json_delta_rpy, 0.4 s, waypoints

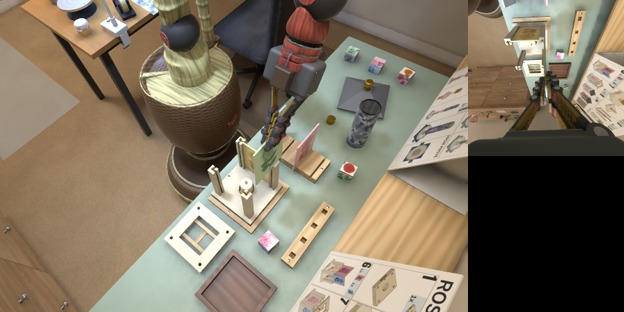R 542 -275 315, -4 -44 -90, 100 -10 0, 3. Camera 723 -582 848, -35 38 -86, 82 57 -9

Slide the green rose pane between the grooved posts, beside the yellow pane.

{"arm": {"position": {"x": -9.6, "y": -20.4, "z": -6.9}, "rotation": {"roll": -0.4, "pitch": 0.1, "yaw": 0.0}, "grip": 0.00}}
